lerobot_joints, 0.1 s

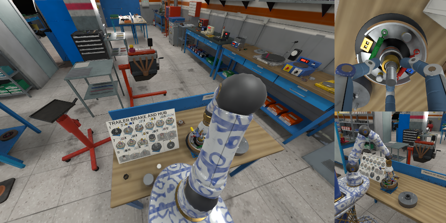R joints 36 18 1 128 -2 34 -34, 348 -201 959, 0 -1 -100, 100 1 0, 43, tips 0 -29 147, 26 15 146, -25 15 146. Torso joints 590. Base. Head -15 46. Camera 19 130 1616, 67 -18 -72, -26 -97 0
{"j1.pos": 35.5, "j2.pos": 18.1, "j3.pos": 1.0, "j4.pos": 127.9, "j5.pos": -1.5, "j6.pos": 33.8, "j7.pos": -33.9, "grip.pos": 30, "thumb_x.pos": 0.0, "thumb_y.pos": -29.4, "thumb_z.pos": 146.9, "index_x.pos": 25.5, "index_y.pos": 14.7, "index_z.pos": 146.4, "middle_x.pos": -25.1, "middle_y.pos": 14.6, "middle_z.pos": 146.2, "t1.pos": 590.1, "forward.pos": 0.0, "left.pos": 0.0, "turn_left.pos": 0.0, "pan.pos": -14.9, "tilt.pos": 45.8}

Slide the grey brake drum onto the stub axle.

{"j1.pos": 35.8, "j2.pos": 12.5, "j3.pos": 1.0, "j4.pos": 125.5, "j5.pos": -1.1, "j6.pos": 42.0, "j7.pos": -34.6, "grip.pos": 31, "thumb_x.pos": 0.0, "thumb_y.pos": -30.9, "thumb_z.pos": 146.8, "index_x.pos": 26.5, "index_y.pos": 15.1, "index_z.pos": 146.4, "middle_x.pos": -26.6, "middle_y.pos": 15.2, "middle_z.pos": 146.2, "t1.pos": 590.1, "forward.pos": 0.0, "left.pos": 0.0, "turn_left.pos": 0.0, "pan.pos": -14.8, "tilt.pos": 45.8}
